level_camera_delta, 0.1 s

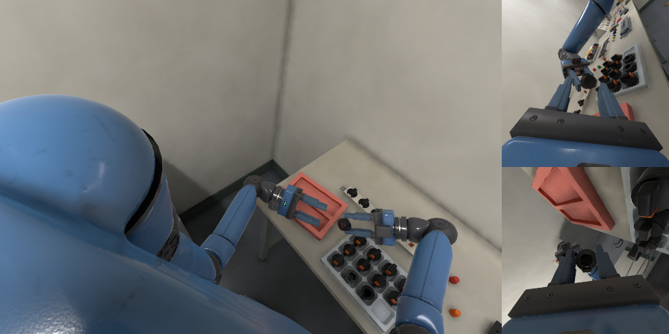R 307 709 303, -85 43 30, 8 67 -74, 38. L 211 682 321, 89 1 -45, -24 86 -45, 49. Base. Camera 1602, 0 80 59, 100 0 0

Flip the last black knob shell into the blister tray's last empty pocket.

R509503467502502476494 L495501499488489514500 B500500500
